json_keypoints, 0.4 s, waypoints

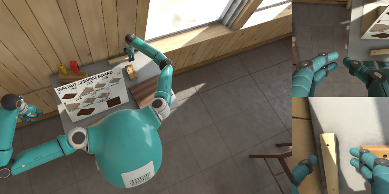R 625 -254 67, 7 -1 -100, -100 -1 -7, 62, tips 0 -53 145, 12 26 149, -12 26 149. L 281 413 308, 1 0 -100, 0 -100 0, 8, tips 0 13 146, 12 -12 147, -12 -12 147. Base. Camera -176 67 1359, 32 -22 -92, -38 -92 9
{"right": {"points": [616.1, -253.0, 186.9, 665.3, -253.9, 70.1, 583.9, -254.8, 64.4], "thumb": [0.0, -52.7, 144.8], "index": [11.5, 25.6, 148.8], "middle": [-11.5, 26.3, 149.0]}, "left": {"points": [279.8, 412.7, 428.1, 280.9, 398.5, 308.1, 280.8, 426.8, 308.1], "thumb": [0.0, 13.3, 145.5], "index": [11.5, -12.1, 146.7], "middle": [-11.5, -12.1, 146.7]}, "base": [0.0, 0.0, 0.000]}

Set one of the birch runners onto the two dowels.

{"right": {"points": [619.1, -249.3, 175.6, 667.6, -251.3, 58.8, 587.7, -251.3, 53.0], "thumb": [0.0, -56.2, 145.2], "index": [11.5, 21.7, 148.9], "middle": [-11.5, 21.1, 149.0]}, "left": {"points": [281.3, 412.4, 428.1, 281.3, 398.2, 308.1, 281.2, 426.5, 308.1], "thumb": [0.0, 13.4, 146.2], "index": [11.5, -12.2, 147.0], "middle": [-11.5, -12.2, 147.0]}, "base": [-0.4, -0.3, 0.000]}
